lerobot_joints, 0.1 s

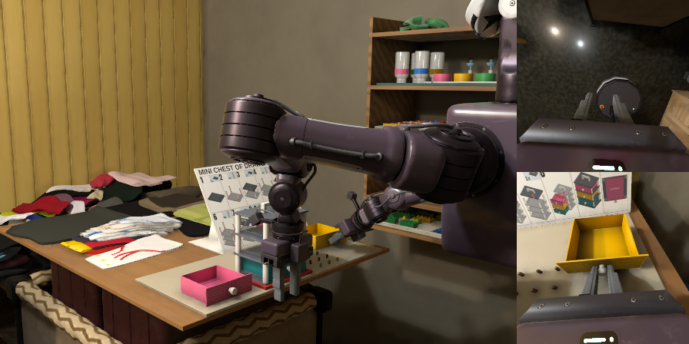R joints 55 48 -72 65 -17 -21 -94, 735 -371 38, 77 -6 -63, -8 -100 0, 16. L joints 108 51 -118 119 -73 4 -25, 411 213 116, 0 0 -100, 0 -100 0, 36. Torso joints 786. Base. Camera -321 1008 554, 71 -69 -17, -70 -72 0
{"right_j1.pos": 54.9, "right_j2.pos": 48.4, "right_j3.pos": -72.5, "right_j4.pos": 65.2, "right_j5.pos": -17.3, "right_j6.pos": -21.5, "right_j7.pos": -93.7, "right_grip.pos": 15, "left_j1.pos": 108.4, "left_j2.pos": 51.3, "left_j3.pos": -117.5, "left_j4.pos": 118.6, "left_j5.pos": -73.3, "left_j6.pos": 3.8, "left_j7.pos": -25.1, "left_grip.pos": 33, "t1.pos": 786.3, "forward.pos": 0.0, "left.pos": 0.0, "turn_left.pos": 0.0}

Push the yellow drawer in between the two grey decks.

{"right_j1.pos": 54.5, "right_j2.pos": 52.5, "right_j3.pos": -71.6, "right_j4.pos": 72.7, "right_j5.pos": -18.8, "right_j6.pos": -24.6, "right_j7.pos": -91.8, "right_grip.pos": 0, "left_j1.pos": 108.4, "left_j2.pos": 51.4, "left_j3.pos": -117.5, "left_j4.pos": 118.8, "left_j5.pos": -73.3, "left_j6.pos": 3.8, "left_j7.pos": -25.0, "left_grip.pos": 33, "t1.pos": 786.3, "forward.pos": -0.1, "left.pos": 0.0, "turn_left.pos": 0.0}
